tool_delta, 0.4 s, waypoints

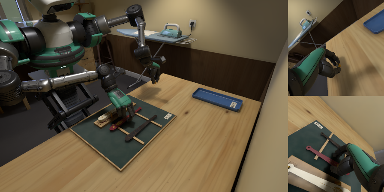R -89 467 587, 0 100 0, 78 0 -62, 33, tips 15 23 125, 23 71 126, 7 71 125, -10 40 66, -21 39 59. L 59 421 855, 1 100 1, -51 2 -86, 11, tips 15 -33 124, 24 -59 125, 6 -59 125, -10 -41 61, -21 -40 56. Base. Camera 508, 0 52 85, 100 1 0

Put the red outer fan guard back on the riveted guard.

R500499514500500500497t500501500i500498500m500498500r500500500l500500500 L500500500500500500489t500496499i499502500m500501500r500500500l501500500 B500500500
